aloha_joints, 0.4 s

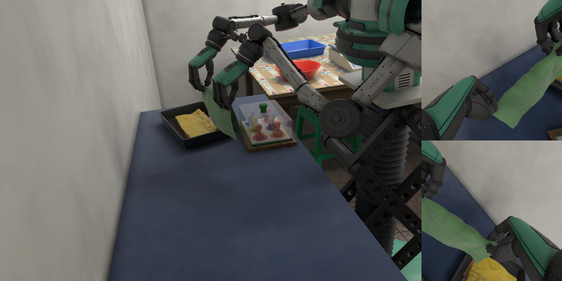R joints 48 66 -47 113 63 -59 22, 507 -236 225, 3 4 -100, 94 35 5, 0, tips 16 41 123, 21 54 125, 4 57 125, -12 51 122, -27 53 109. L joints 37 0 -48 108 -5 -107 54, 455 -48 222, 4 -4 -100, -99 -13 -3, 0, tips 16 -40 124, 21 -53 125, 5 -52 124, -13 -47 121, -28 -49 109. Torso joints 322. Base. Camera 576 961 608, -5 -90 -44, -99 11 -11
[0.651, 0.005, -0.842, 1.882, -0.088, -1.859, 0.948, 0.00, 0.016, -0.040, 0.124, 0.021, -0.053, 0.125, 0.005, -0.052, 0.124, -0.013, -0.047, 0.121, -0.028, -0.049, 0.109, 0.835, 1.156, -0.815, 1.971, 1.092, -1.031, 0.381, 0.00, 0.016, 0.041, 0.123, 0.021, 0.054, 0.125, 0.004, 0.057, 0.125, -0.012, 0.051, 0.122, -0.027, 0.053, 0.109, 0.322, 0.000, 0.000, 0.000]

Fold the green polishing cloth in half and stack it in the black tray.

[0.650, 0.006, -0.842, 1.884, -0.087, -1.860, 0.947, 0.00, 0.016, -0.046, 0.121, 0.020, -0.048, 0.123, 0.005, -0.051, 0.124, -0.013, -0.048, 0.121, -0.028, -0.049, 0.109, 0.836, 1.155, -0.815, 1.972, 1.091, -1.032, 0.382, 0.00, 0.016, 0.047, 0.121, 0.021, 0.049, 0.123, 0.004, 0.056, 0.124, -0.012, 0.051, 0.122, -0.027, 0.053, 0.109, 0.322, -0.004, -0.095, -0.003]
